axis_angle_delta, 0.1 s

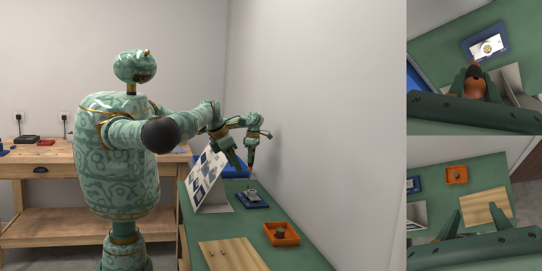R 438 -200 353, 46 12 -88, 25 -97 0, 59. L 568 363 213, -2 1 -100, -41 -91 0, 32. Base. Camera 343 -1260 686, -2 98 -21, 100 2 4

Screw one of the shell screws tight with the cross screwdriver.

right position: 0.0 0.0 0.0
left position: 0.0 0.1 -0.4; gripper: 0.0
base: 0.0 0.0 0.0
